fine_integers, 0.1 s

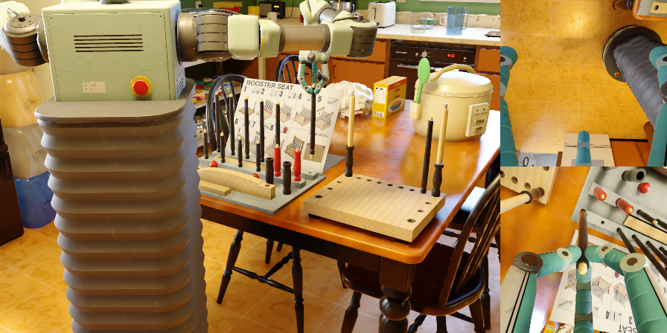R 418 -488 320, 1 0 -100, 65 76 0, 8, tips 0 -12 145, 9 5 145, -12 7 146. L 511 254 465, 0 0 -100, 0 -100 0, 142, tips 0 82 147, 71 -41 147, -71 -41 147. Base. Camera -1241 -329 712, 93 2 -36, 2 -100 -2
41753,-48773,31979,10862,29401,4,755,0,-1183,14532,888,487,14546,-1153,675,14563,51059,25384,46485,31416,2,-26,14210,0,8201,14657,7110,-4105,14652,-7109,-4106,14653,0,0,0

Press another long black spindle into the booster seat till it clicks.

35329,-54080,33156,10871,29453,-1,882,0,610,13436,-1454,-808,12802,1176,-672,12830,51063,25336,46484,31415,-2,-18,14210,0,8201,14656,7110,-4105,14652,-7109,-4106,14653,-2,2,5
